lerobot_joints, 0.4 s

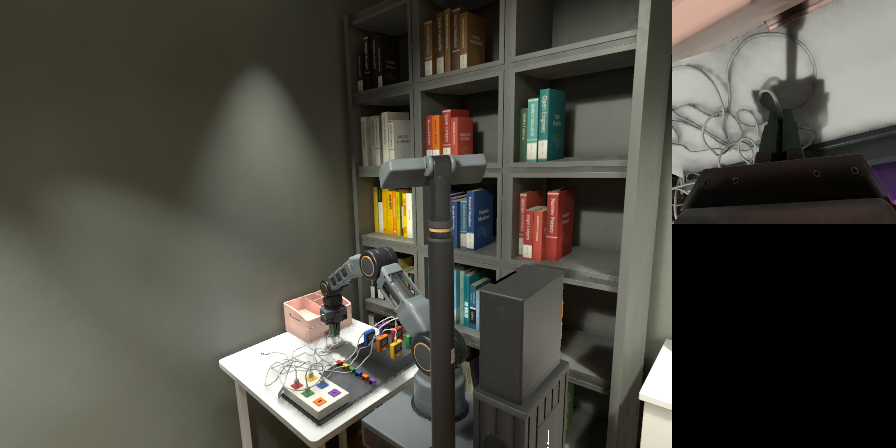R joints 9 45 79 0 56 3, 598 -84 64, 0 0 -100, -21 -98 0, 3. Torso joints 400. Base. Camera -495 832 762, 74 -65 -18, -67 -74 -6
{"j1.pos": 8.9, "j2.pos": 44.8, "j3.pos": 79.4, "j4.pos": 0.1, "j5.pos": 55.9, "j6.pos": 3.4, "grip.pos": 3, "t1.pos": 399.9, "forward.pos": 0.0, "left.pos": 0.0, "turn_left.pos": 0.0}

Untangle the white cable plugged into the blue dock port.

{"j1.pos": 7.5, "j2.pos": 46.8, "j3.pos": 81.6, "j4.pos": 0.1, "j5.pos": 51.7, "j6.pos": 4.8, "grip.pos": 1, "t1.pos": 399.9, "forward.pos": 0.0, "left.pos": 0.0, "turn_left.pos": 0.0}
